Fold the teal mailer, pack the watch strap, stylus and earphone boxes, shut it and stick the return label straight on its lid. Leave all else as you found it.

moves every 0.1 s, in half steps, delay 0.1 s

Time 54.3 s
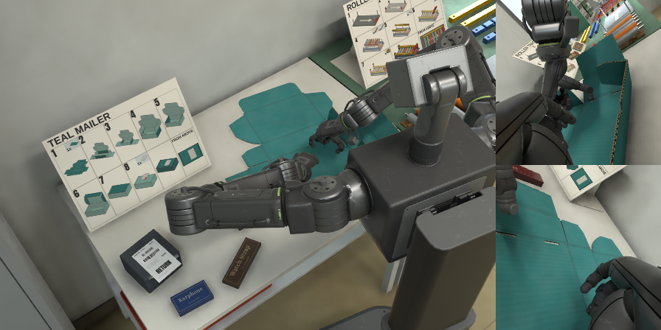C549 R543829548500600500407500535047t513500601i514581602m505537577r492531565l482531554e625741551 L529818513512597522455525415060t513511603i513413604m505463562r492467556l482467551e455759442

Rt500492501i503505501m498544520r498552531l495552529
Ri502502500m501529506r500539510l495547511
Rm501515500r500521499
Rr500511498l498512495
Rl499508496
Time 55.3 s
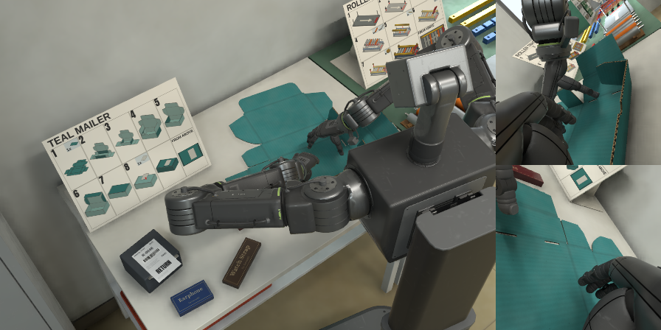C549 R543829548500600500407500536081t513489603i518589604m504590605r489590602l477585587e625741551 L529818513512597522455525415060t513511603i513413604m505463562r492467556l482467550e455759442

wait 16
Rt500509501i500492501m500495500r500495500l499495502 L498514500502496500500t500492501i500505501
Rt500514501i500486501m500490500r500490500 L494530500504492498500t500488497i500510496
Rt500513501i500491501m500488500r500488500l500495502 L499544490504490498500t500485491i500512491
R500504498500500498500t500505500i500495500m500490500r500490500l500497501 L505550480506488498500t500487487i500509488
R500520498t500503500i500497500m500495500r500495500 L514550473506488498500t500489490i500509489
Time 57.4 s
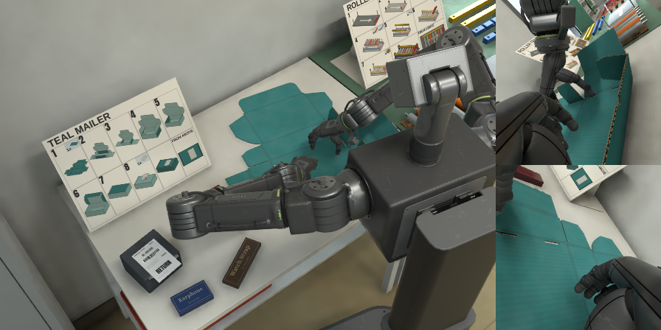C549 R543829548500600500407500536063t513503605i518577605m504579605r490579602l477577591e625741551 L528823513512596524458527413038t513496598i513427599m505463562r492467556l482467550e455762441

R500540498t500504500i500498500m499500500r500497500 L520550473506488498500t500489494i500510494
R500556498t500513500i499494500m500498500 L516548493504488498500t500495499i500501499
R498564500t499500500i500499500 L513542513504488498500t501489497i502511496m500500498r500499498l500500498
R498566500t500497500m500498500 L507530520t500497500i500504500m500501500r500499500l500500499
R500560498i500502500 L503514518t500494498i501509497m500500499r500500499
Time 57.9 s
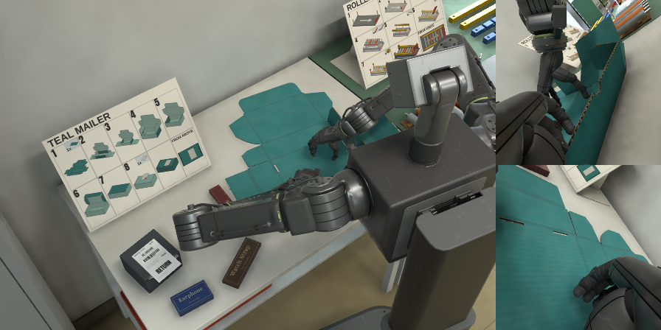C549 R543838548501600500407501536052t513509605i518572605m503574605r490575602l478574592e624747551 L531832511511595528465530411017t514481590i514439591m505463561r492466555l482467549e458772439

R502544498 L495500522t501486495i502514494m500500499r500500498l500500498
L488490535t502482493i503518491m500500497e494484524
Rt500499500 L479482547t500506502i499493503m500500502r500500501l500500501
Ri500502500m501501501 L476480555t499513504i498487506m500500502
L479486551t498515504i497485506m500499503
